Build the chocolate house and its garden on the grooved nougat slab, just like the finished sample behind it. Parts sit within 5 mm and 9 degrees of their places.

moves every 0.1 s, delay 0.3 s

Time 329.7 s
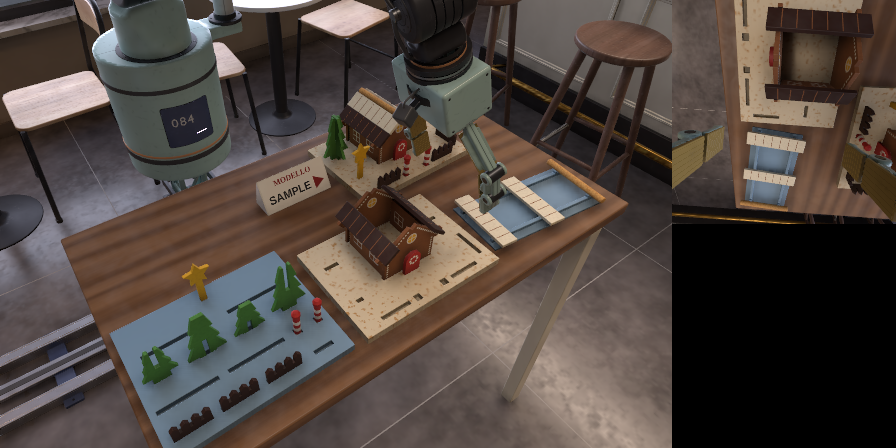C546 R555646420521597513450499587164e475489473

R519542509494502508500
R511538506495501505500
R503529502
R501522501498500500500
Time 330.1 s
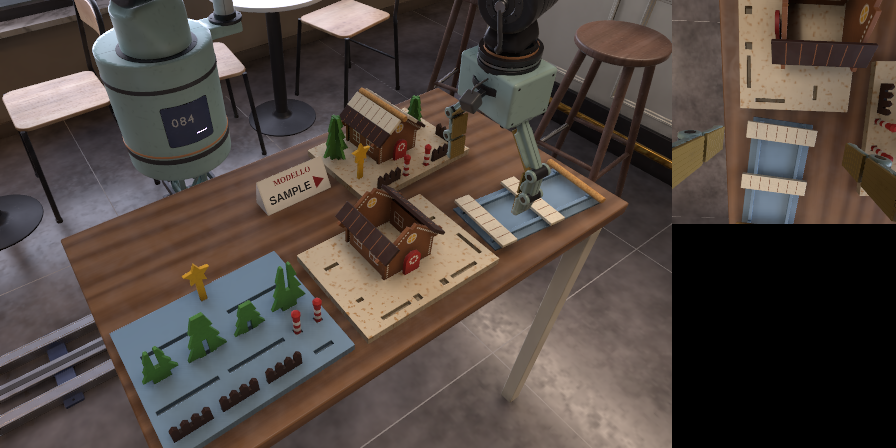C546 R570658427503600503453499588164e494502478

R499513500
R500508500
hold
hold
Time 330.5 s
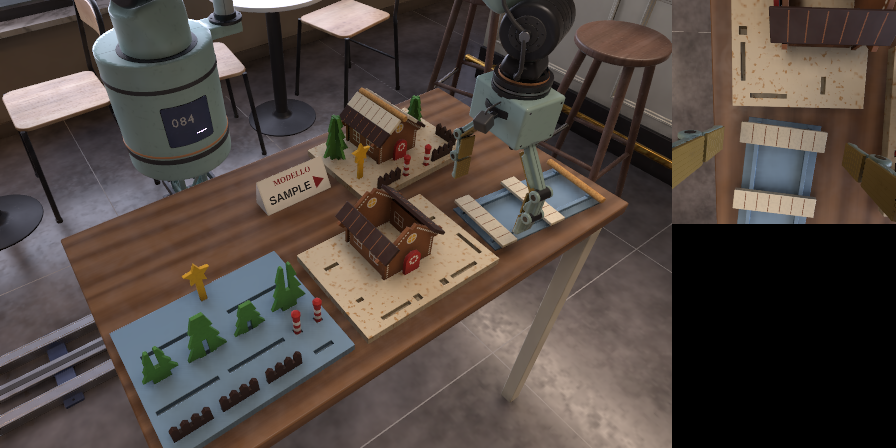C546 R572670428499600500453500589164e499508478

hold
hold
hold
R500503500
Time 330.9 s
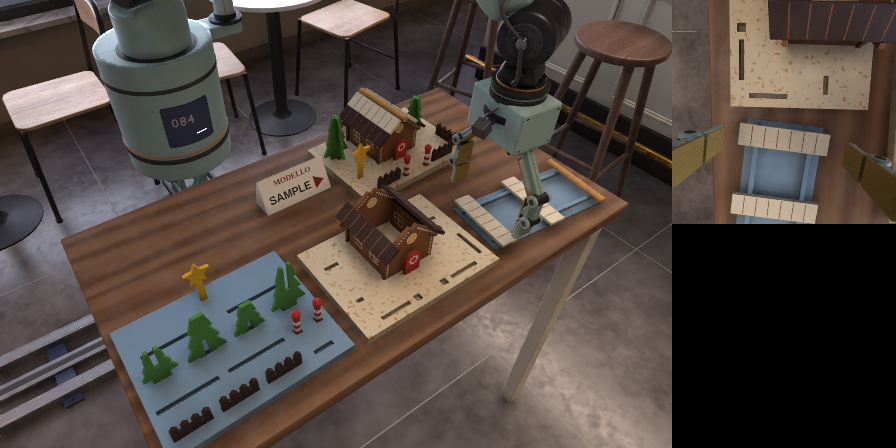C546 R572671428500600500453500589164e499508478

R500507500
R500513500
R500518501
R501519501
R501517500
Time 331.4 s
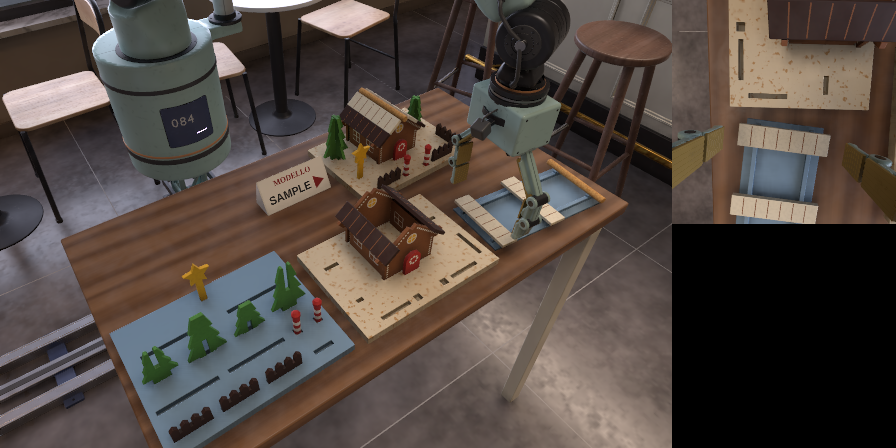C546 R572673428500600500453500589164e500509477

R500511500500500500500
R499507500
R500504500
R500502500
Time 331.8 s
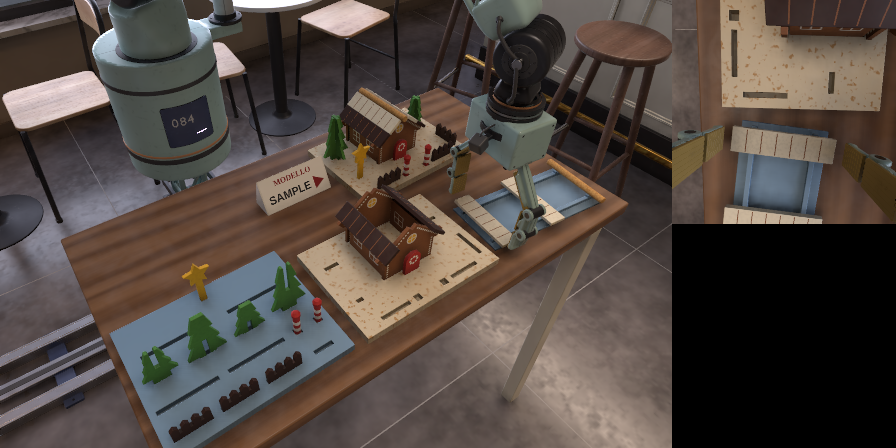C546 R572680428500600500453500589164e502514476

hold
R500500500500500500475
hold
hold
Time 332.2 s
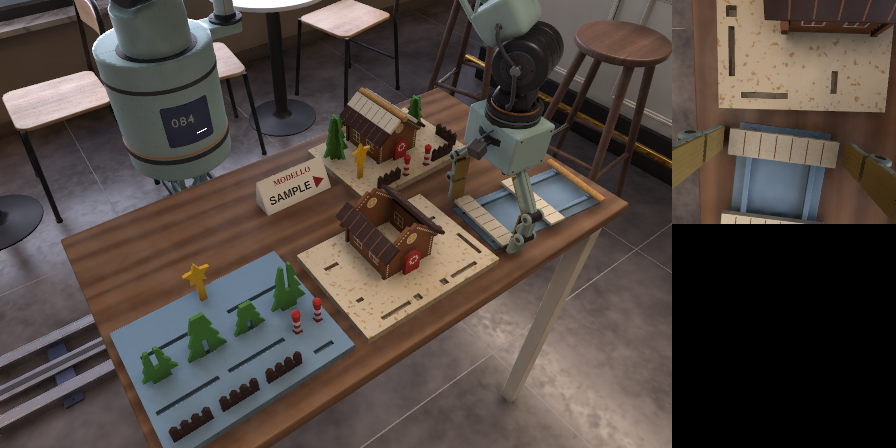C546 R572681428500600500453500589164e502514475

hold
hold
hold
R500501500
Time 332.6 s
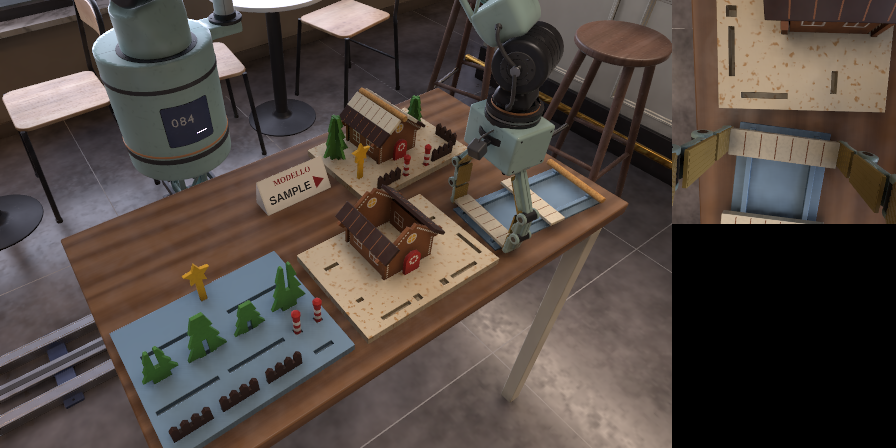C546 R572681428500600500453500589144e502514475

R500501500501500500495
hold
hold
hold
hold
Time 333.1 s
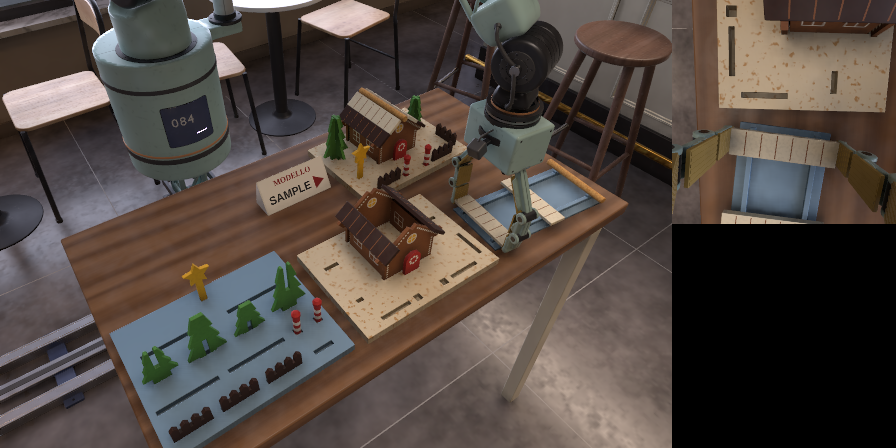C546 R572681428500600500453500589143e502514475

R500497500
R500492500
R500483500
R499475500500500501500
R497464500499500503500
